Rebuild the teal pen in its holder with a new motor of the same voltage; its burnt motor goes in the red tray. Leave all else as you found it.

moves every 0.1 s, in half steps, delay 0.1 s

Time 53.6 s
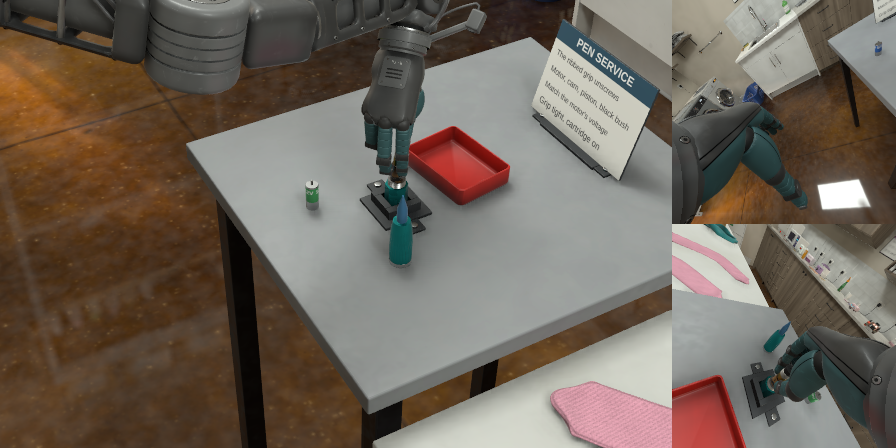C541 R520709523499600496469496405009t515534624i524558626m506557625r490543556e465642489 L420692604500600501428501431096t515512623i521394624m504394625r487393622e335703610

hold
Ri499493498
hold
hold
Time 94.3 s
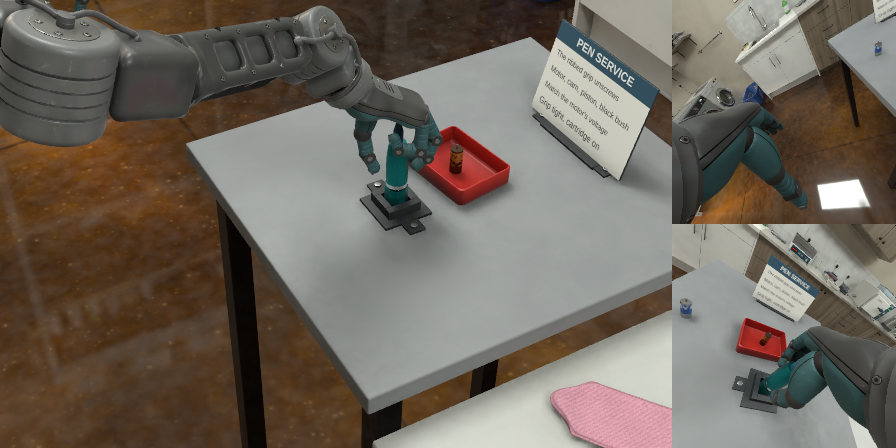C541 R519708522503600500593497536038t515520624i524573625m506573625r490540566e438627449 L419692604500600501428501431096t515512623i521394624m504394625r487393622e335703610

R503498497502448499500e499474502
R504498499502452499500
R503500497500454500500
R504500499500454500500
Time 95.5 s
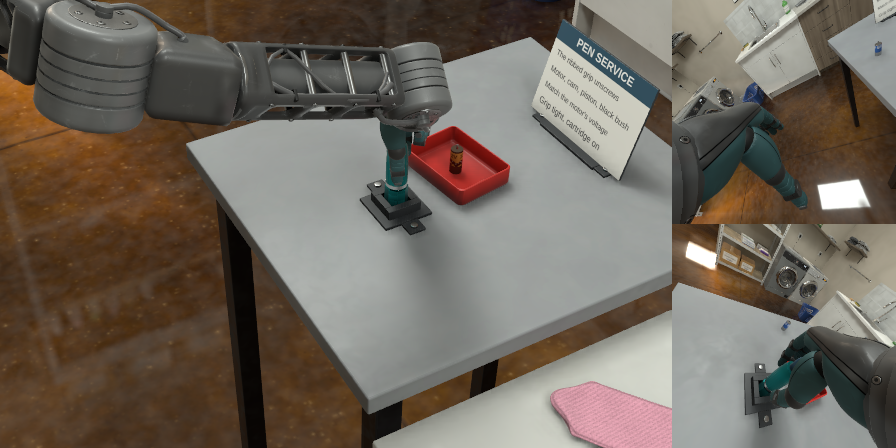C541 R520708522501600505500495600038t515520624i524573625m506573625r490540566e447630457 L420692604500600501428501431096t515512623i521394624m504394625r487393622e336703610

R501500502500388500500
R501502502500386500500e562530611
R501502502498388499500
R503500503498390499500e544512614
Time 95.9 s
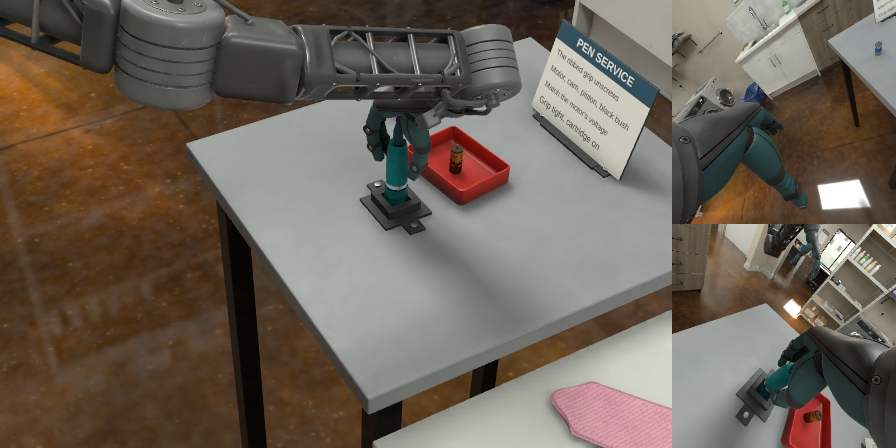C541 R520708522497600505427495568038t515520624i524573625m506573625r490540566e460637476 L419692604500600501428501431096t515512623i521394624m504394625r487393622e335703610

R501502502496406501500
R501500502496432499500
R499500498498460499500
hold
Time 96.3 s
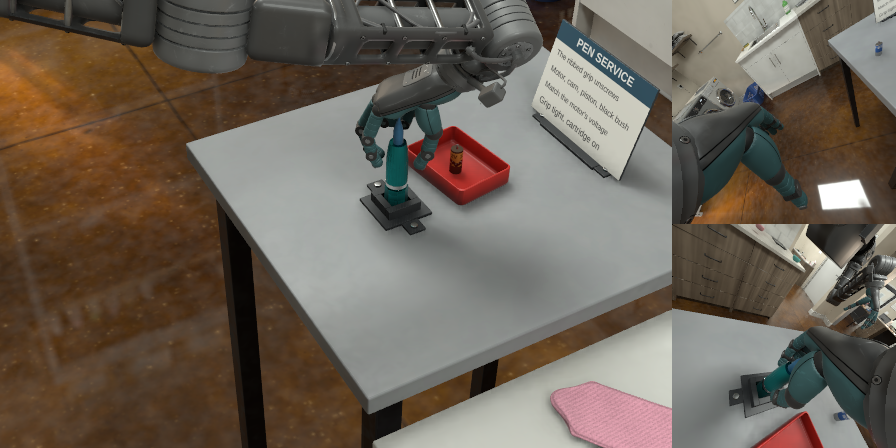C541 R520707523496600502401496515038t515520624i524573625m506573625r490540566e467639494 L420692604500600501428501431096t515512623i521394624m504394625r487393622e335703610

hold
hold
R500502500t500502500i500498500m500497500
Rt500505500i500496500m500495500
Ri500496500
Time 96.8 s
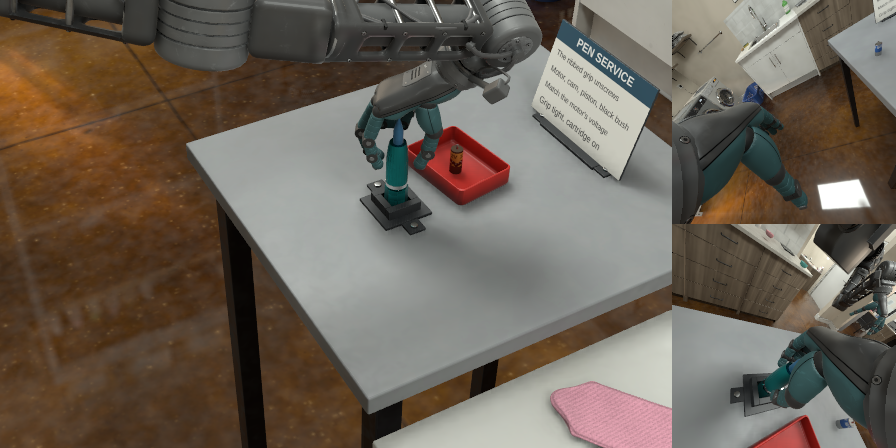C541 R520708523496600501401496512034t515522624i524571625m506571625r490540566e467639495 L420692604500600501428501431096t515512623i521394624m504394625r487393622e335703610

Rt500505500i500496500m500495500
Rt500504500i500496500m500495500
Rt500504500i500496500m500495500
Rt500504500i500496500m500495500
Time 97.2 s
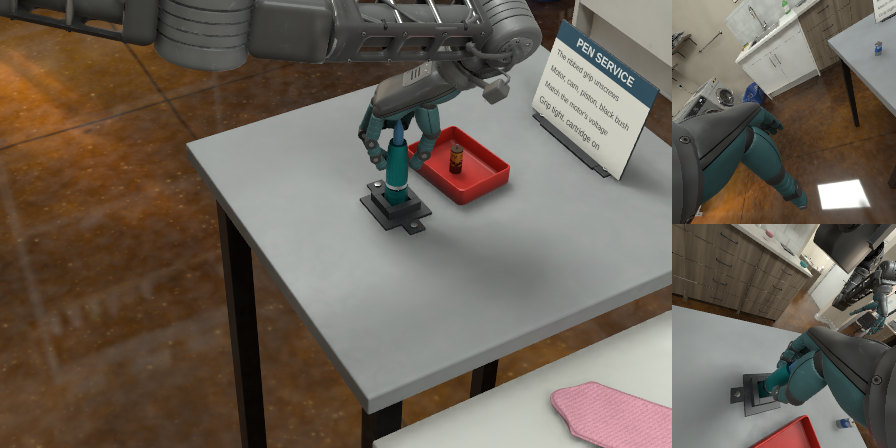C541 R520708523496600501401496512025t515527624i524567625m506566626r490540566e467639495 L420692604500600501428501431096t515512623i521394624m504394625r487393622e335703610

Rt499500500i499500500m500499500
Rt500504499i500499500m500498499
Rt501509498i499497499m500496498r500500497
Rt501512497i500495499m500494498
R500500500500514500500t501510497
R500500500500534500500t501511497i499494498m500493497r500500497
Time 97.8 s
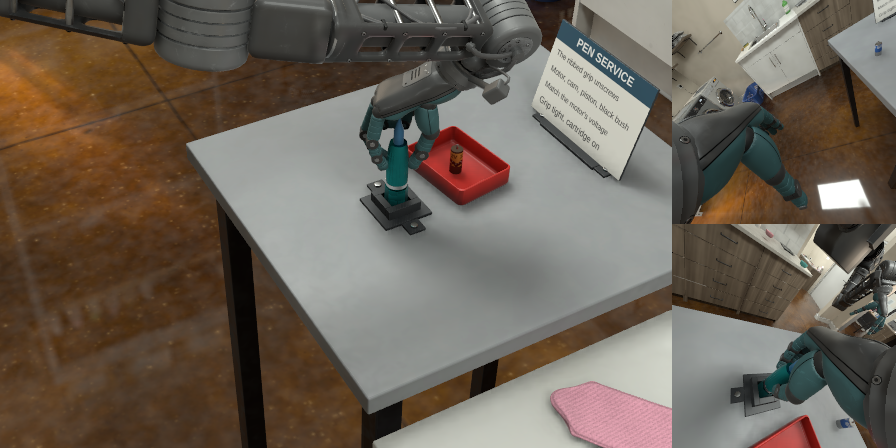C541 R520708523496600501401496513021t515529624i524566625m506564626r490540563e467639495 L420692604500600501428501431096t515512623i521394624m504394625r487393622e335703610

R499500498500564500500
R501500498500592500500r500500497e474486418
R499500496500608500500i499494499m500494498r500500497
R499500496500612500500
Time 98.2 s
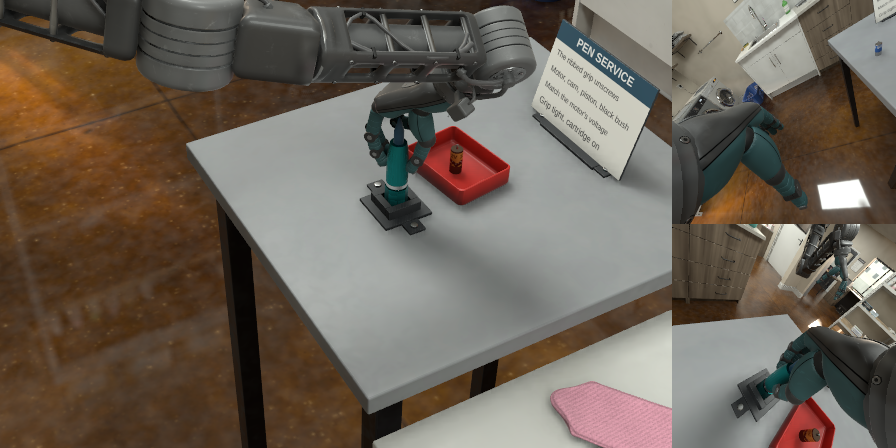C541 R520708523497600503421496561020t515529624i524565625m506564625r490540560e464638485 L420692604500600501428501431096t515512623i521394624m504394625r487393622e335703610

R497500497502614499500r500501497
R498500499502614499500
R498500499502608499500
R498502499502598499500r499501499
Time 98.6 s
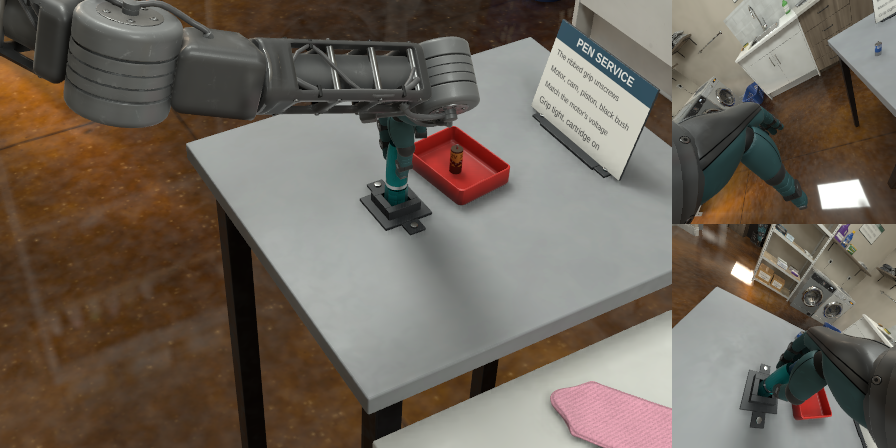C541 R520708522500600503491497600020t515529624i524565625m506564625r490541557e452632462 L419692604500600500428500431096t515512623i521394624m504394625r487393622e336703610

R498502499500588500500
R498500501500570500500
R496500501501554498500
R498502501501548498500
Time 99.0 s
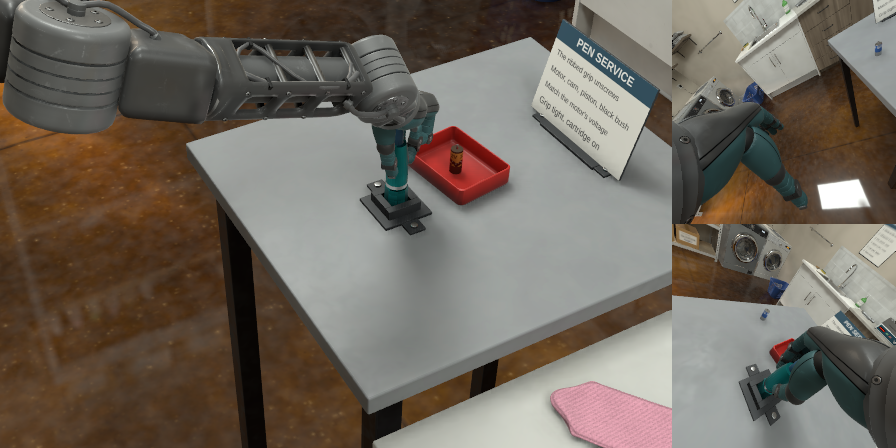C541 R520708522503600503551496586020t515529624i524565625m506564625r489542556e440626451 L420692604500600501428501431096t515512623i521394624m504394625r487393622e336703610

R498502501500548500500
R498500501501548502500
R498502501501548502500e494496495
R499502502500548500500
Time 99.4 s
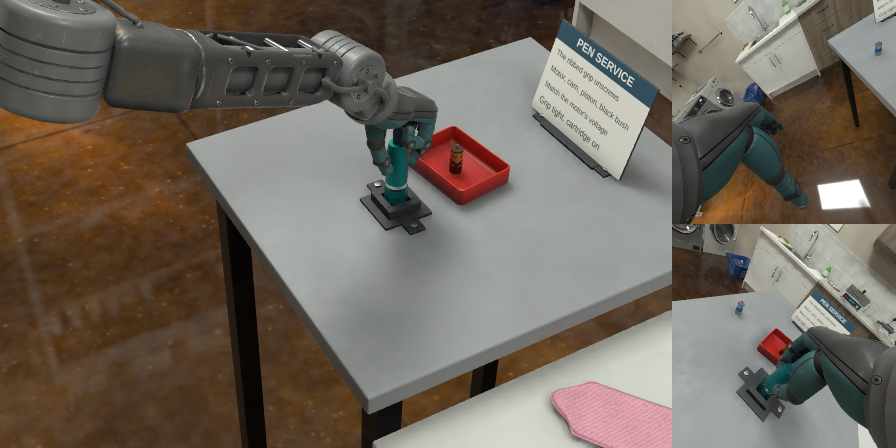C541 R519708522503600503577496563020t515529624i524565625m506564625r489542556e439623450 L420692604500600501428501431096t515512623i521394624m504394625r487393622e336703610

R499502502500548500500e499516496
R498502501500548500500
R497502503500560500500e507526504 Le498502501
R499502502500578500500
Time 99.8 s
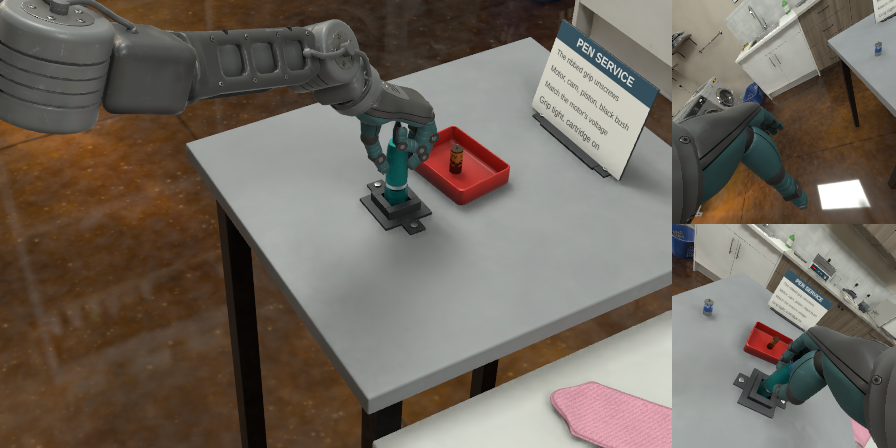C541 R519708523504600502593496537020t515529624i524565625m506564625r489542556e438625449 L420692604500600501428501431096t515512623i521394624m504394625r487393622e335702610

R499502502500592500500
R499502504498602501500
R499502504498610501500
R501502504498614501500
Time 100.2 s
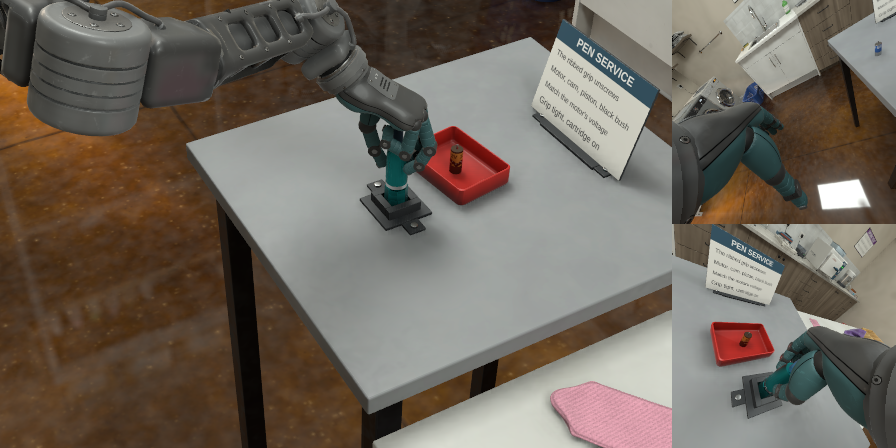C541 R519708523504600499595496470020t515529624i524565625m506564625r489542556e445630455 L420692604500600501428501431096t515512623i521394624m504394625r487393622e335703610

R501502504498614501500
R501504504498614501500e558518591
R501504502499614502500
R501502504501614502500
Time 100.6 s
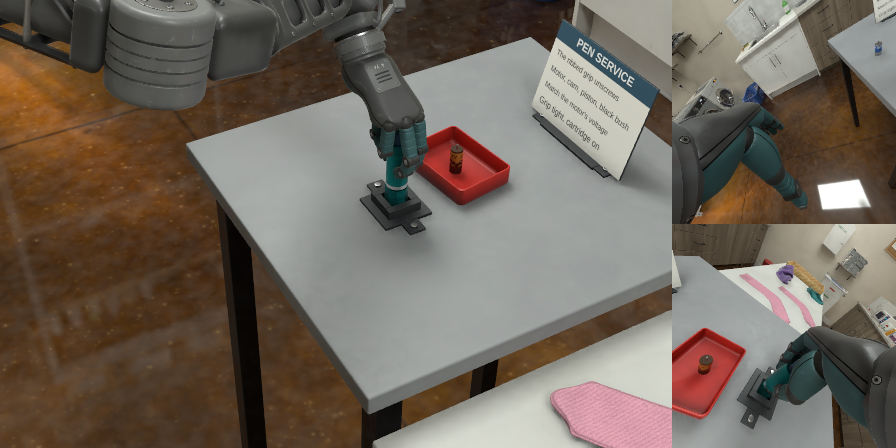C541 R520708523502600497542496409020t514529624i524565625m506564625r489542556e458635472 L420692604500600501428501431096t515512623i521394624m504394625r487393622e335703610

R501502502501606502500
R501502502499582502500e519510557
R499502502499554502500t503511498r500501499
R499502502501528502500
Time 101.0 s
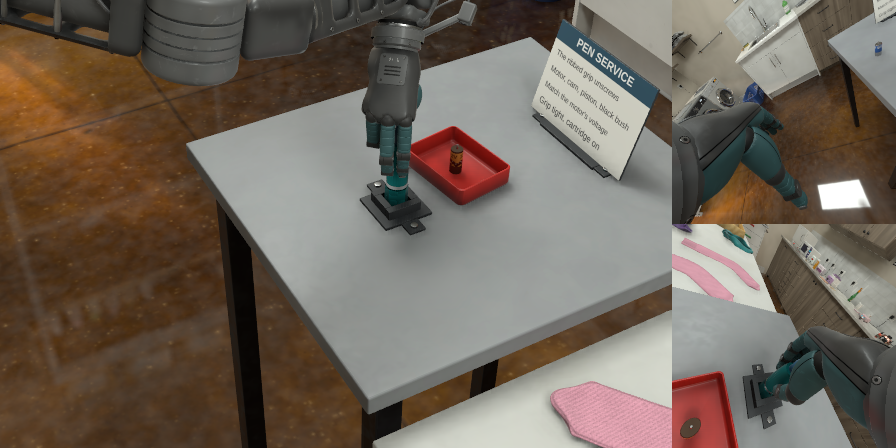C541 R520708523499600496476496403020t514529624i524565625m506564625r489542556e465638487 L420692604500600501428501431096t515512623i521394624m504394625r487393622e335703610

hold
hold
R500502500500496500500t502507498i500496499m500496499
R500502500500490500500t500502500i500499500m500499500
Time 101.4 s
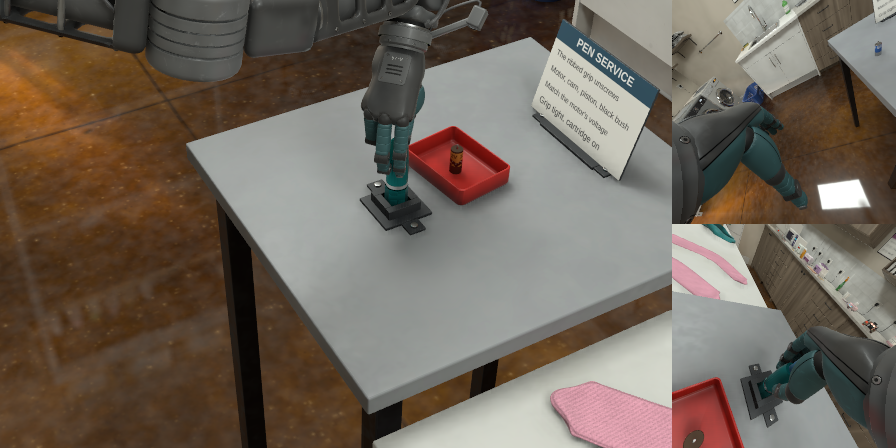C541 R520708523498600496468496405020t515529625i524565625m506564625r489543555e466638490 L420692604500600501428501431096t515512623i521394624m504394625r487393622e335703610

R500502500500474500500t500498500i500502500m500502500
R499502502501456502500t500496500i500504500m500504500
R498502501502426501500t500493500i500507500m500507500r500499501
R498502499502402501500t500493500i500508500m500509500r500499505
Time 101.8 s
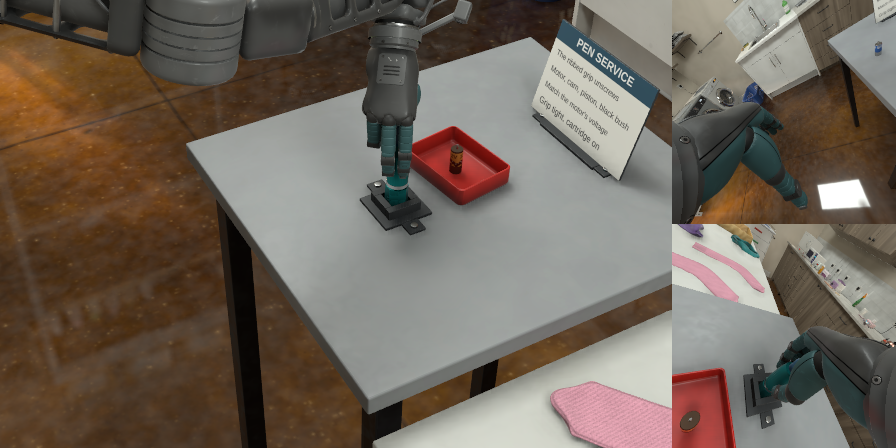C541 R520708524499600496501496400029t515525625i524569626m506568626r489543556e464637484 L420692604500600501428501431096t515512623i521394624m504394625r487393622e335703610

R497500497500390500500i500504500m500505500r501497506
R498500499500388500500t500498500r501497507
R498500499500388500500r500499505
R498500499500390500500r500500504
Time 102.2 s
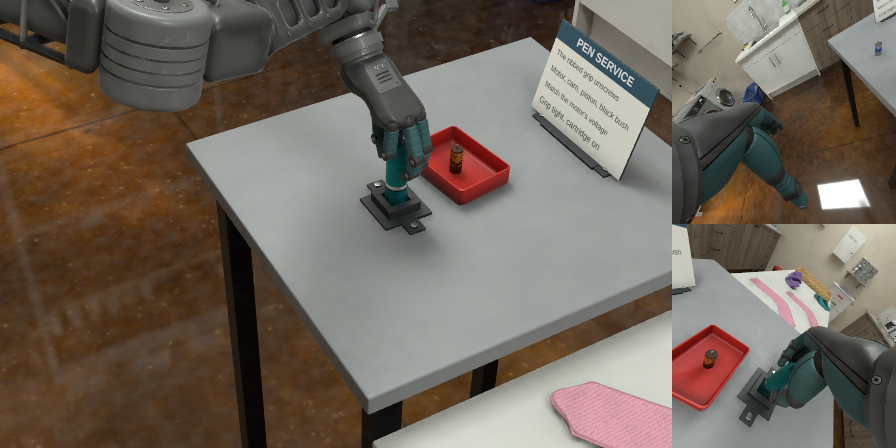C541 R519708523502600497574496433038t515520625i524573626m506573626r490540563e455633467 L420692604500600501428501431096t515512623i521394624m504394625r487393622e335703610

R499500496502390499500
R499500496502390501500r500500502e434478426
R501500496502396501500
R501500498502404501500
